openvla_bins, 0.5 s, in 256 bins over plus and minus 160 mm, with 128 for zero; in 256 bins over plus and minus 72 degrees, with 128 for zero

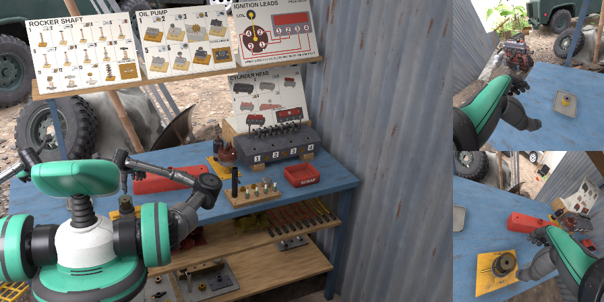R -387 131 1739, -9 82 57, 25 -54 81, 74, tips 15 2 125, 21 91 126, 4 91 125, -12 92 122, -28 93 108. L -702 97 1649, 20 54 82, 91 22 -36, 76, tips 15 -1 124, 21 -92 126, 4 -92 125, -12 -93 122, -27 -93 108. Base. Camera 1186, 0 -86 -51

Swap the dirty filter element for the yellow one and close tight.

109 143 127 122 124 116 197 128 128 128 128 128 128 128 128 128 128 128 128 128 128 128 128 128 128 128 128 128 202 128 128 128 128 128 128 128 128 128 128 128 128 128 128 128 128 128 128
